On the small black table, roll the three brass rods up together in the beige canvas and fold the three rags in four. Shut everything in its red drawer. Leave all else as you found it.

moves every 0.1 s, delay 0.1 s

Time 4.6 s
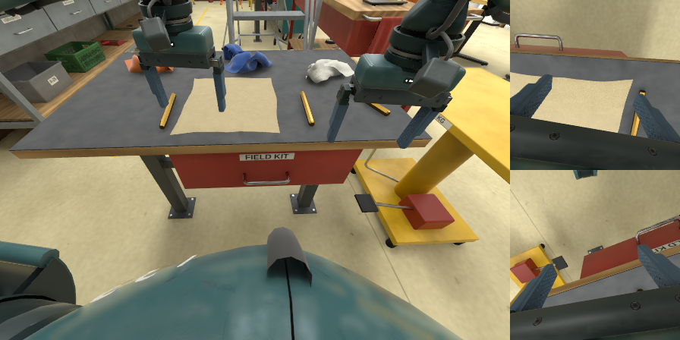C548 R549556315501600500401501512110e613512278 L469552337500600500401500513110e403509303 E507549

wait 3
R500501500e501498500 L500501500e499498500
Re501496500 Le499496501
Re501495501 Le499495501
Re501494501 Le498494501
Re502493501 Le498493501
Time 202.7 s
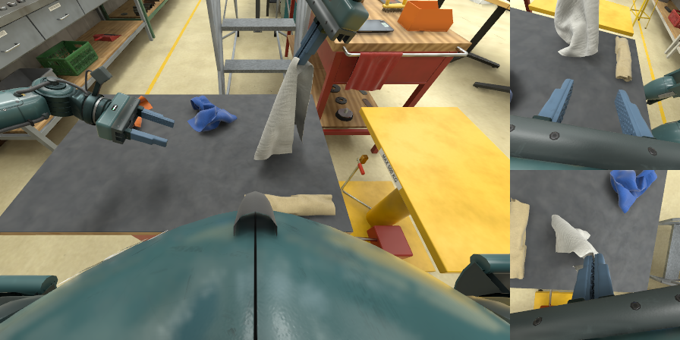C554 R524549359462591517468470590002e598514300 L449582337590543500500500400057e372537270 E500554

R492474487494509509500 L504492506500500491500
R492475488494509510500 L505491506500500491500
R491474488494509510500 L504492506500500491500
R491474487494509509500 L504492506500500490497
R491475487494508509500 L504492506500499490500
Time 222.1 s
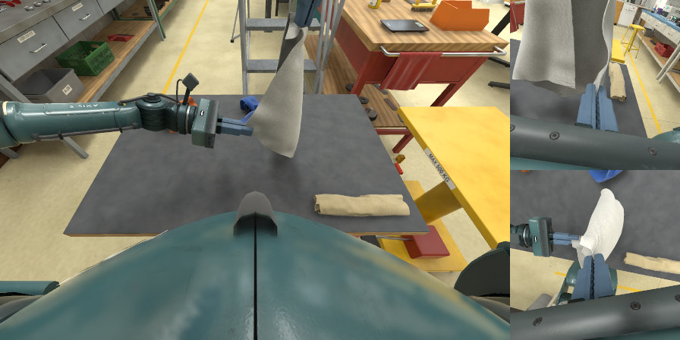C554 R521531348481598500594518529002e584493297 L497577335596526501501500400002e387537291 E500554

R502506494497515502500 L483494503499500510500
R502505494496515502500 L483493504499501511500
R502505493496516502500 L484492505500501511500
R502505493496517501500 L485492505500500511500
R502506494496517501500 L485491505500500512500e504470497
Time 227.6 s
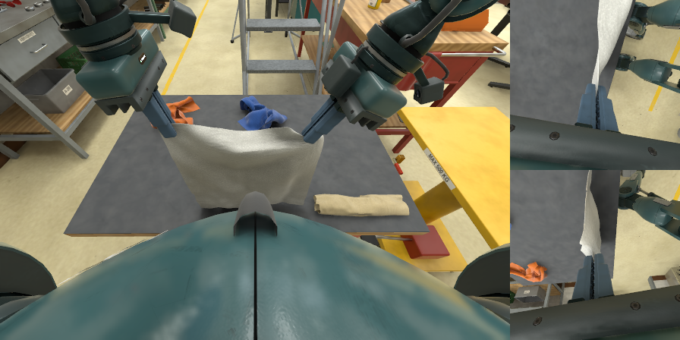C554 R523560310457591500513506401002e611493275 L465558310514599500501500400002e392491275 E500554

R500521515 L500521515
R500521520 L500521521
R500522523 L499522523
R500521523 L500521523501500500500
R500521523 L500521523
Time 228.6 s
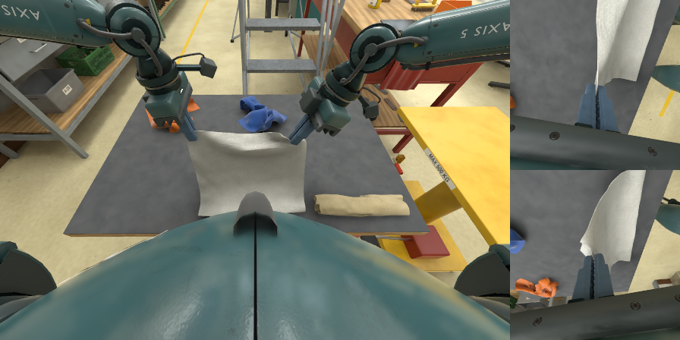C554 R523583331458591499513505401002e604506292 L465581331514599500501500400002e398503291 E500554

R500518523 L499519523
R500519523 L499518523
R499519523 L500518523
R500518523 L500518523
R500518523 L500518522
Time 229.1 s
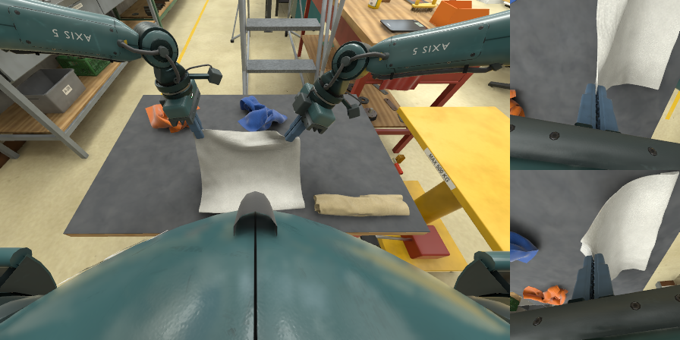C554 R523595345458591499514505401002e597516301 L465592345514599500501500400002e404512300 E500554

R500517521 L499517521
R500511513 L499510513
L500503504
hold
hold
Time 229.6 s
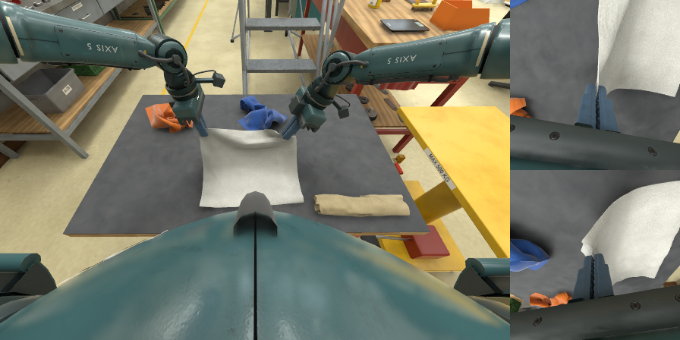C554 R523600352458591499513505401002e594520304 L465598352514599500501500400002e407516303 E500554

hold
hold
hold
R500500506502500500500 L499500506501500501500
R500500512503500500500 L499500512503500501500
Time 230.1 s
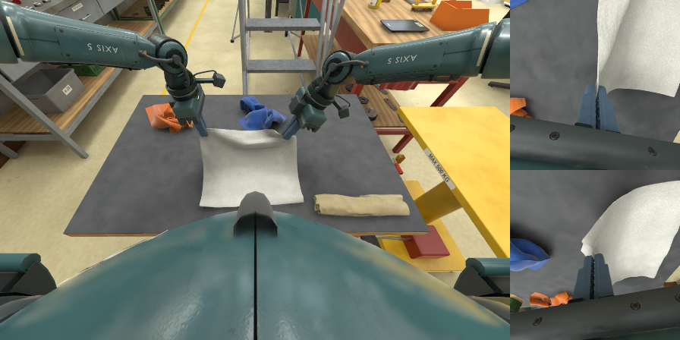C554 R523600352458591500513506401002e595520304 L465598352514599500501500400002e407516303 E500554

R500501515503501500500 L500501515503500500500e506499503
R500501515503501500500 L499501515503500500500
R500501515503500500500 L499500515503500500500
R500500514503500500500 L499500514503500500500
R500500514503500500500 L499500514503500500500
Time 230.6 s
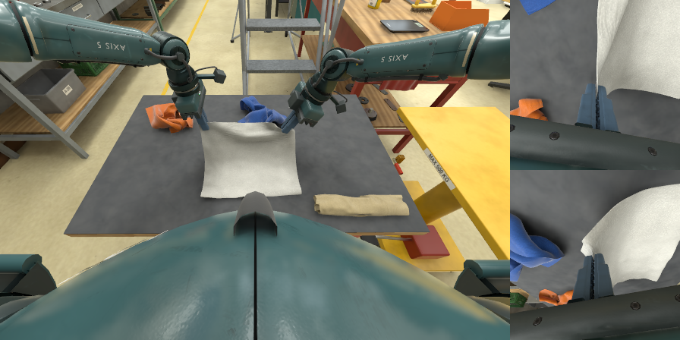C554 R523601360458591505513511402002e592522306 L464599360514599505501505400002e410516305 E500554

R500501513503500500500 L499500513503500500500
R500501508 L500500508
L500501503501500500500
hold
hold
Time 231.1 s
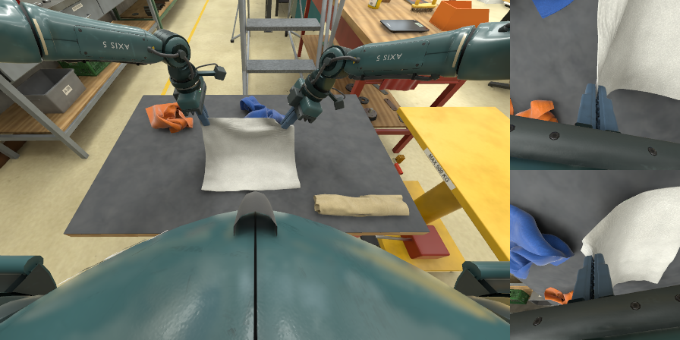C554 R523601365458590508513514402002e590523307 L464599365514599509501509400002e411518306 E500554

L500500500
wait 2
R500499493501500500500 L501499492501500500500
R500499486502500500500 L501499484502500500500
R501499482502500500500 L501499480503500500500
R501499483502500500500 L501499481
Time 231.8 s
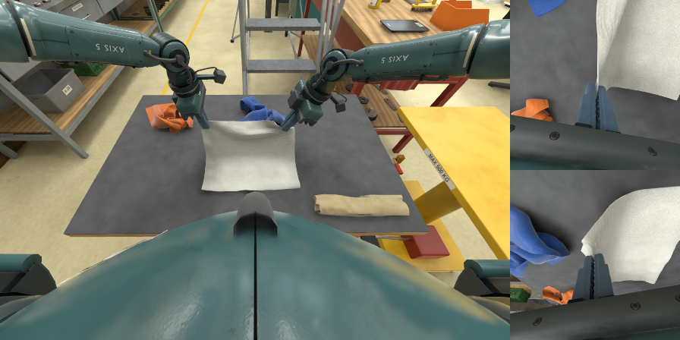C554 R523601361458590509513516402002e592522306 L464599360514598511501511401002e409516305 E500554

R501499483502500500500 L501500481502500500500e486500492
R501500483502500500500 L501500481503500500500e486501492
R501504481503500499500e508493493 L500505479504500501500e489498493
R501508479505500498500e508496494 L501509478505500501500e490500494
R501510479505499497500e508499495 L501512477506500501500e488506494
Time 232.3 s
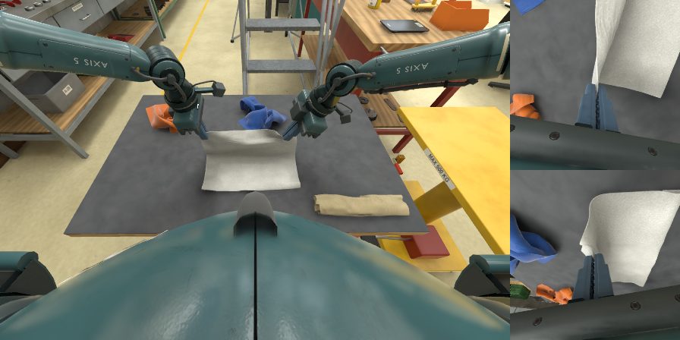C554 R523602351459590514514522403002e597517302 L465600349513598517501517401002e403514300 E500554

R501510479505499497500e507500496 L500512477506500502500e488511494
R501511479505499497500e507502496 L500512477506500502500e489511495
R501511479505499498500e507505497 L501512478506500501500e492509496
R500512482505498497500e506509498 L501513481506500501500e496508499
R500514485506498496500e506514500 L501515483506499502500e495514500
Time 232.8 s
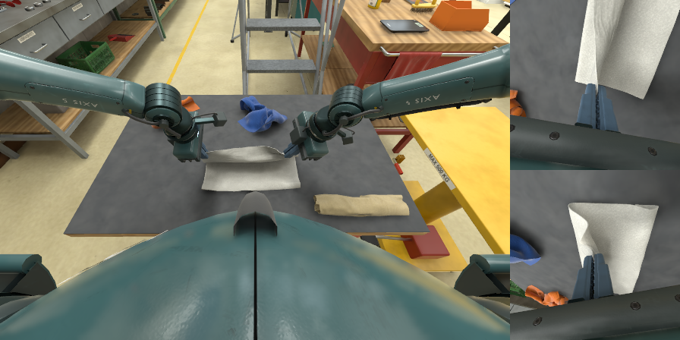C554 R524608339463590523518531407002e602519299 L465607336510595529500529404002e397519298 E500554

R500516486506498496500e506519500 L501517483506499502500e497521502
R501515486506497496500e507522499 L500517484506500502500e496519501
R501515486506497496500e508524498 L500516484506500502500
R501514487506498496500e506525498 L500515485506499501500
R501511491505499497500e505519498 L501512489505500501500
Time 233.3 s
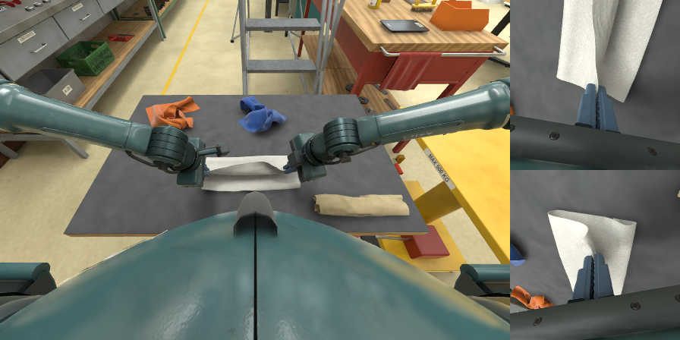C554 R524616331468590531524540411002e605531299 L465615327507592540501540408002e396529299 E500554

R500508494503500497500e503517499 L501509493503500500500
R500507496502501498500e501514500 L500508496503500500500
R500507496502501498500e500513499 L500507496
L500504497501500500500
hold
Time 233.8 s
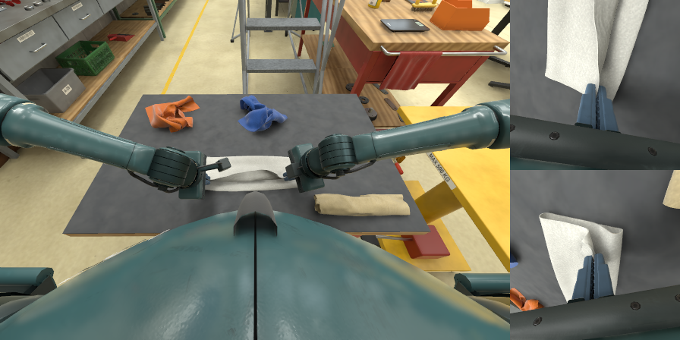C554 R524619329472589536525543413002e606537298 L465619324507590544501544410002e396533299 E500554

hold
hold
hold
hold
hold
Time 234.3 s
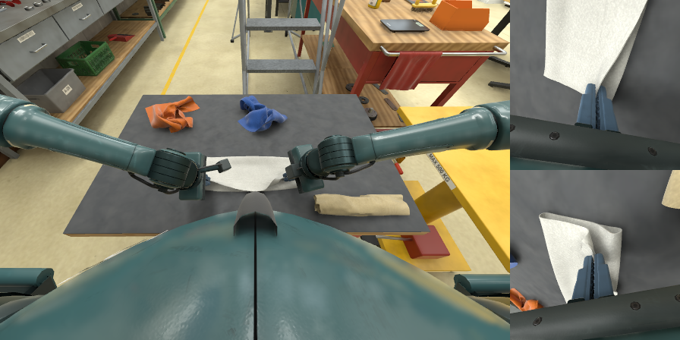C554 R524619329472589535525542413002e606537298 L465619324507590544501544410002e396533299 E500554

R500489499497500501500e505498496 L500487502497500500500
R499477498494499502500e509492494 L499474504494500499500
R499472498493499503500 L500469504492501498500
R499473498493499503500 L499470503491501498500
R499472498492499503500 L499468504491500498500
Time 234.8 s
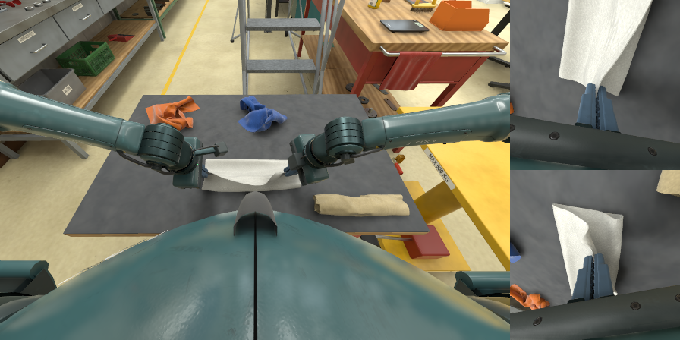C554 R524610328469591528525536410002e608534296 L465609326509593535501535406002e394526297 E500554

R499473497492499503500 L499469503492500499500
R499472495493500503500e505485494 L500470499493500499500e497481492
R499469493494500504500e506485492 L501469494493500499500
R500468491495501503500 L500469491494500499500
R500468491495501503500 L500468491494500499500
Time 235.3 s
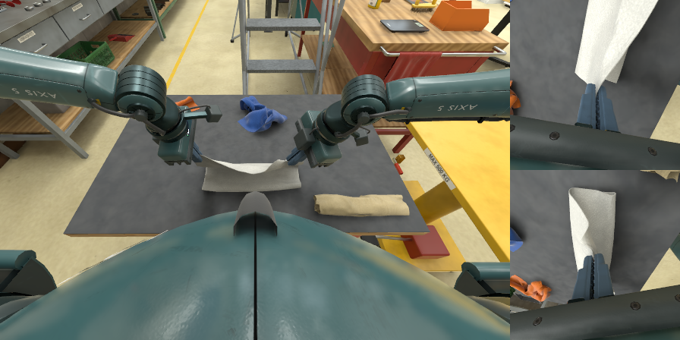C554 R523594325463592516523526406002e611526293 L465592325511597522501522402002e391515292 E500554

R500469491494501503500 L500469491494500498500
R500469491494501503500 L501469491494500498500
R500469492495501503500e504487492 L501469491494500499500
R500469491495501503500e504484491 L500469491494500499500
R500475489495501502500 L500475490495500499500
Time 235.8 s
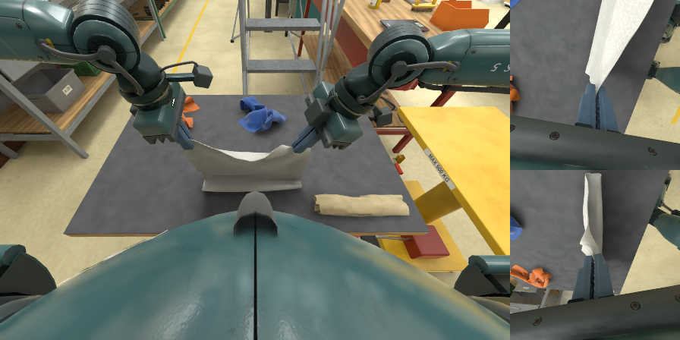C554 R523577321458591508520518404002e615521288 L465575320513598512501512401002e389510287 E500554

R500481487 L500481488496500500500
R500483487498501500500 L501483487497500500500
R500483487497501500500 L501483486498500500500e499491493
R500483486497501500500 L500483486498500500500e499490492
R500484486 L500484486497500500500
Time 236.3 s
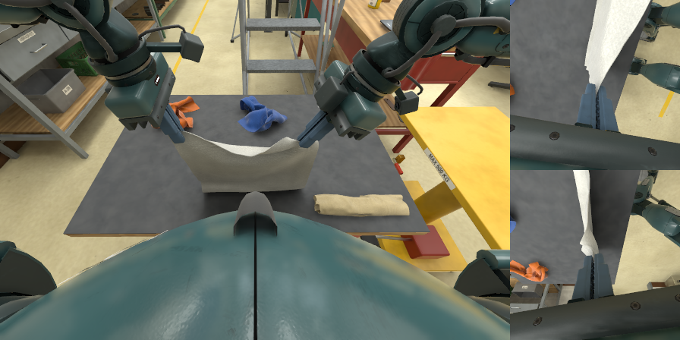C554 R523566314457590504518512402002e616516284 L465564313514599506501506400002e388505283 E500554

R500483486498501500500 L500483486497500500500
R500483486497501500500 L500483486497500500500
R500483486497501500500 L501483486497500500500
R500484487497500500500 L500484487
R500490493 L500490492498500500500
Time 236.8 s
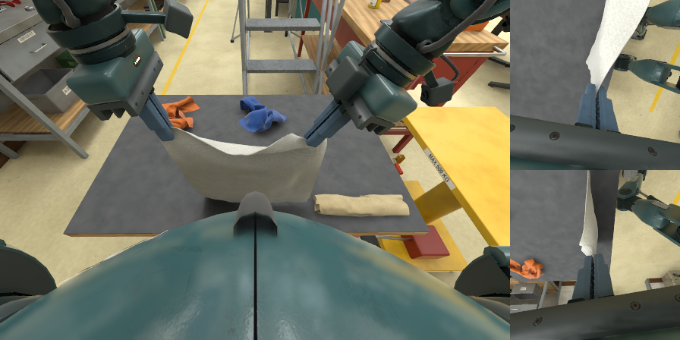C554 R523557306457591501516509402002e617512281 L465555306514599502501501400002e387502279 E500554

R500497498
hold
hold
hold
hold
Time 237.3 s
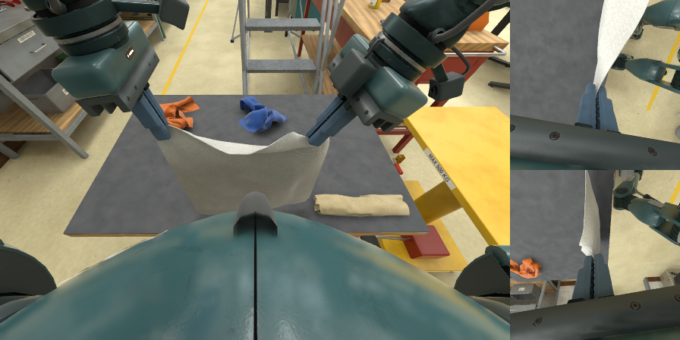C554 R523555305457590500517507402002e617511281 L465553304514599500501500400002e387501279 E500554

R500500500
hold
hold
hold
hold
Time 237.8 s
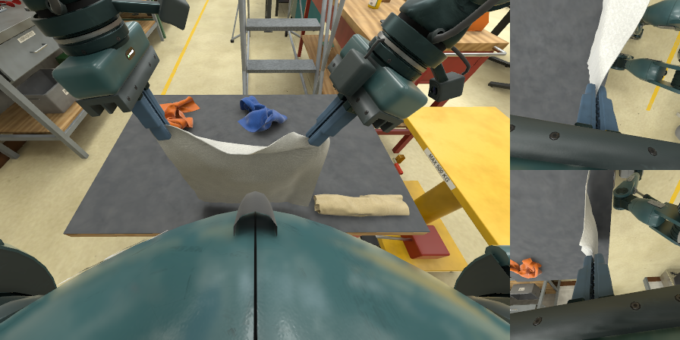C554 R523555305457590500517507402002e617512281 L465553304514599500501500400002e387501279 E500554

hold
R500505507 L499504507
R500510515 L499509515
R500512518 L499512518
R500511518 L498511518
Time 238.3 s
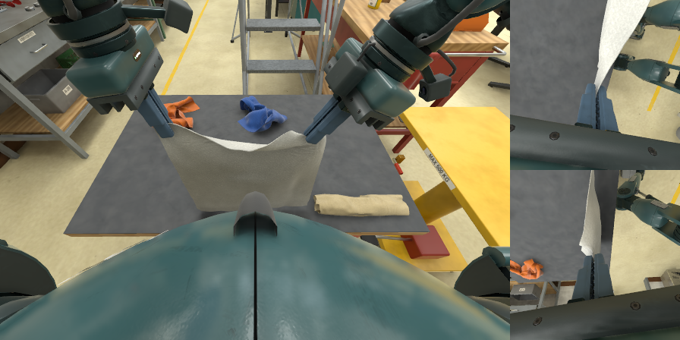C554 R523558309457590499517507402002e617513282 L465556308514599500501500400002e387502280 E500554

R500510517 L499509517
R500508519 L500508519e505500507
R500508520 L500508519
R500508519 L499508519
R500508518 L499508519
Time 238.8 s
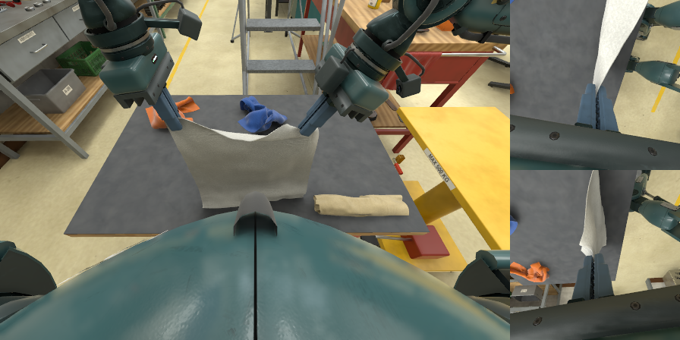C554 R523564320457591499517507402002e614516287 L464561319514599500501500400002e390505285 E500554

R500508519 L500508519
R500511520500501500500 L500511519
R500513519 L499514519
R500515519e493503508 L499515519
R500515519 L500515519
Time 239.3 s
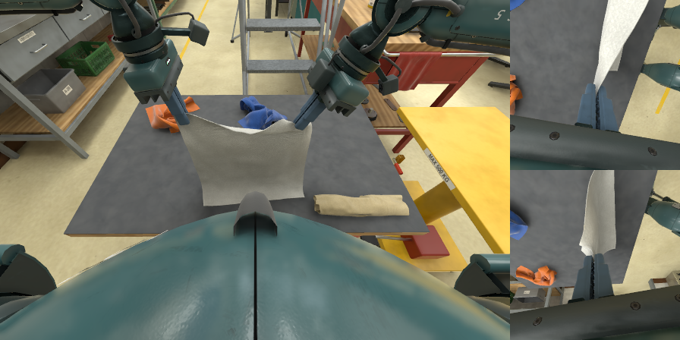C554 R523569329457591499516507402002e611518291 L464567329514599500501500400002e392507289 E500554

R500515519 L500516519
R500516519 L499516519
R500518520 L499518519
R499520519 L500520519
R500521519 L500521519501500501500e510506510
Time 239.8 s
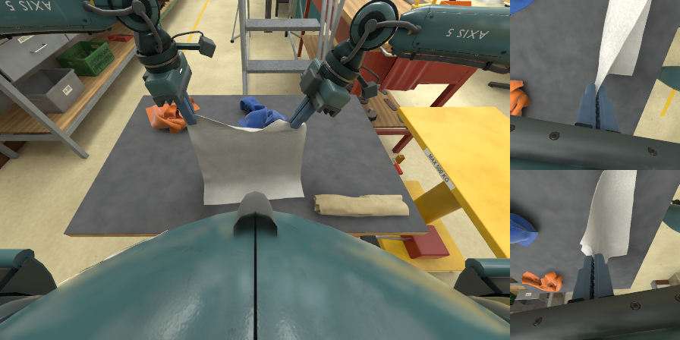C554 R523579340458591499516507402002e607521295 L464576339514599500501500400002e396512294 E500554

R500521519 L500521519
R500521519 L499520519
R499520519 L499520519
R500518518 L499519517
R500517516 L500517516
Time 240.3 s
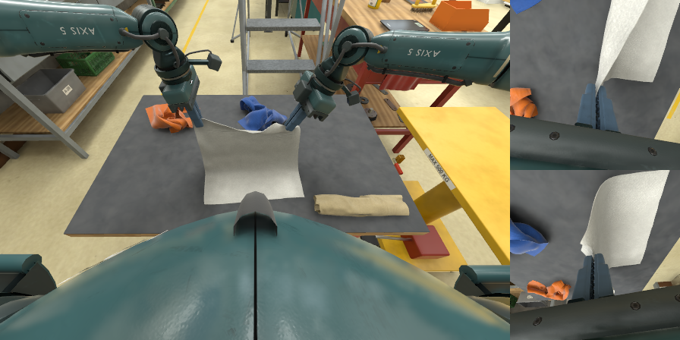C554 R523591351458591499516507402002e601528301 L464588350514599500501500400002e402518301 E500554

R500516515 L500516515
R500516515 L500516515
R500515515 L500515515
R500514514 L500514514
R500509509 L500509509
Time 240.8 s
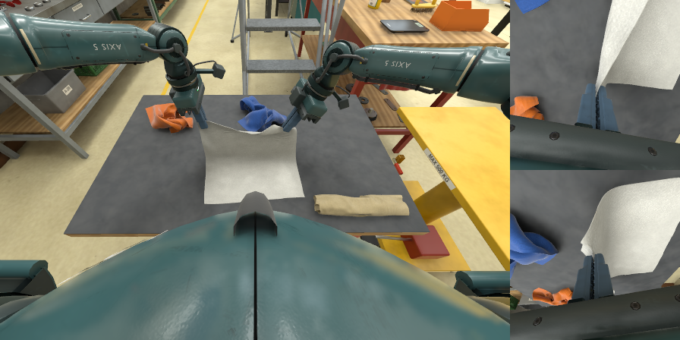C554 R523599358458591499516507402002e597533304 L464596358514599500501500400002e406523304 E500554

R500503503 L500503503
hold
hold
hold
hold
R501500493502499500500 L501500490501500500500
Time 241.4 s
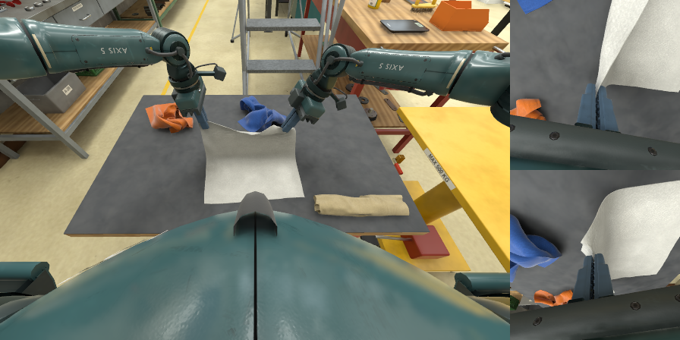C554 R523600360458591499516507402002e595534305 L464598360514599501501501400002e407524305 E500554

R501499486505498500500 L502500481503499500500
R502498482505497500500 L502500477504499500500
R502499482505497500500 L502500477504499500500e487490490
R502500483505497500500 L502500477504498500500
R502500483505497500500 L502501477504498500500
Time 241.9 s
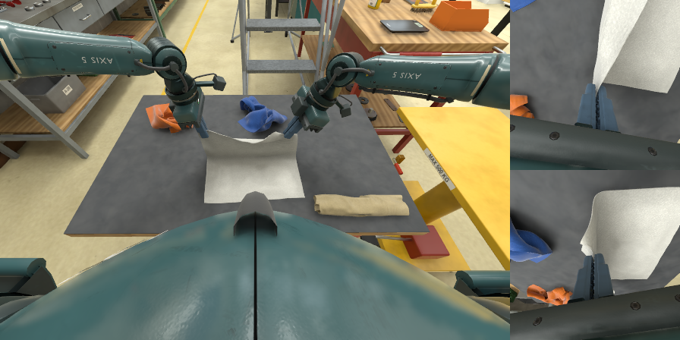C554 R524600352458590505521515403002e601533301 L465598349514599507503507400002e402521301 E500554

R502504481504497499500 L502505477505498500500
R502509479504498498500 L502510476505498501500
R502512478505498497500e508494493 L503513475505499501500
R502512479505497497500 L502513475506499501500
R502512478505497497500 L502513475506498501500e498499498
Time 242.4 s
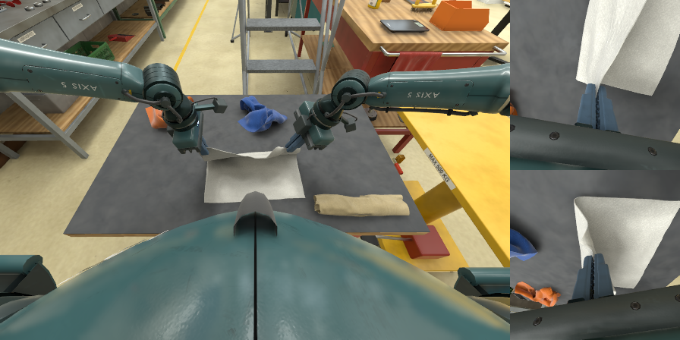C554 R525603341460591512526524406002e607530297 L466602336512598517506517402002e397519298 E500554

R502512479505498497500 L502513476506498501500
R502513481505498498500 L502514479505499502500
R501514483504497498500 L501516482505499502500
R501515484504497498500 L501517483504499502500
R501515484504498498500 L501517482504500502500
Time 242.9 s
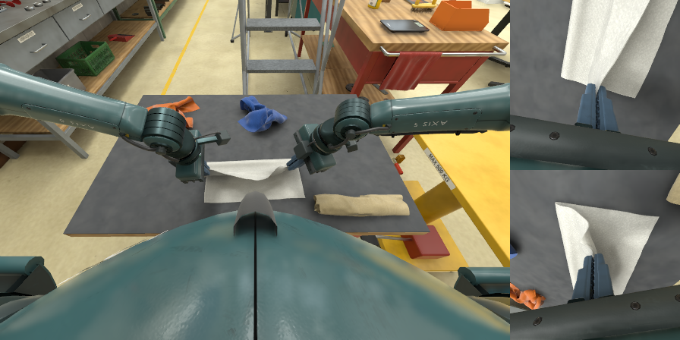C554 R526611330463591519532531411002e610532294 L467610323508596528508528404002e397522298 E500554

R502515484504498498500 L501517482505500502500
R501514485504497498500 L502516484505499501500
R501513489503497498500 L501514488504499500500e500521502
R501511493502498499500 L500512493503500500500e498520500
R500511494502498499500e503512497 L500512494502500500500e499516500
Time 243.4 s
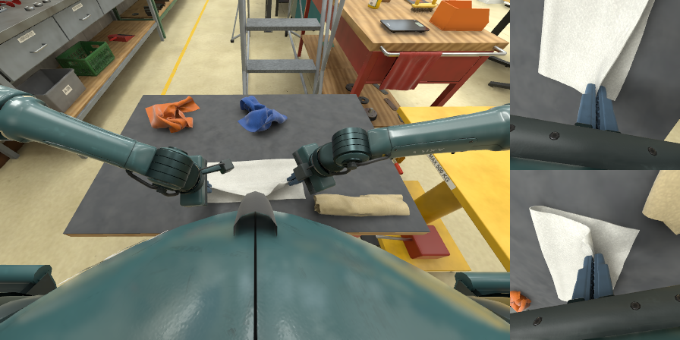C554 R526618323465591523537536414002e611536294 L468618316507593536508535407002e398532300 E500554

R501510495502498499500e503516496 L501511495502500500500e502513502
R501507497 L501507497
hold
hold
hold
R501499499499500500510 L500499499499500500510
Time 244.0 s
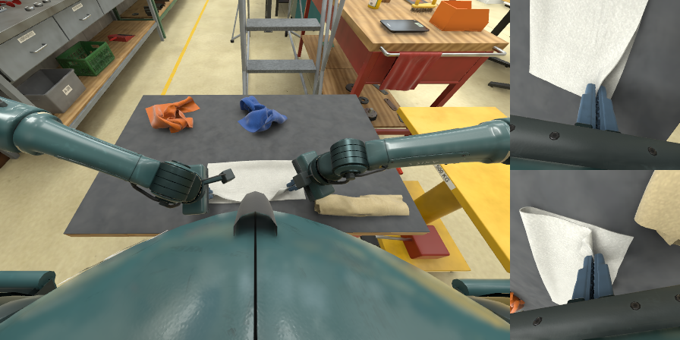C554 R526621322466591524539537415002e612541293 L468622315507593537508537407002e398535301 E500554

R501499498498500500515 L500498497498500500515
R501499497498500500500 L500498497497500500500
R501498497498500500514 L500498497497500500515
R501498497498500500500 L500499497497500500500
R502498496497500500500 L500499496496500500500
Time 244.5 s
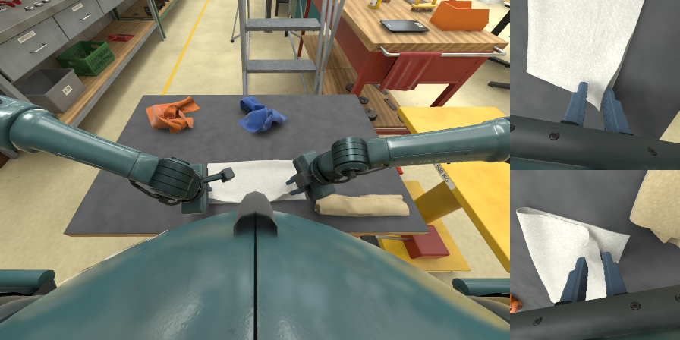C554 R527621320466592521539534414026e612540292 L468621313507594533508533406026e398534300 E500554

R504497492496499499500 L500498492494500500500
R506496488495498498500 L500497487490500500500
R508495485494498497500 L500496484488500500500
R509493487494497497505 L500495487489501500505
R507485496496493497500 L498489497491508501500
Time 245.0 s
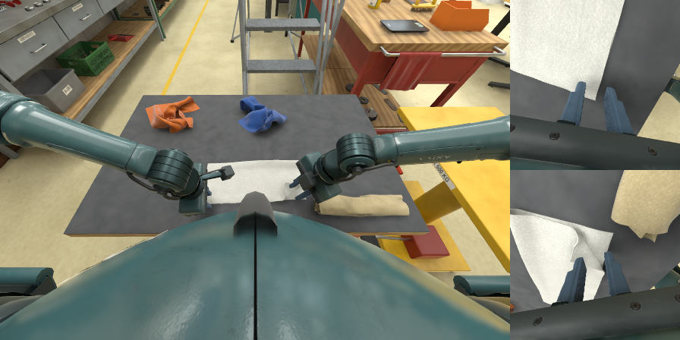C554 R530618315468594512542525413026e614537290 L468619307507598518507517402026e397531300 E500554

R505476505498489497507 L496482508494515501506
R505472509499487497500e499479500 L495478513495517501500
R506472510500486497504e498480500 L495477513495518501505
R506472510500486497500 L495478514495519501500
R505474509500487498500 L495480512495517502500
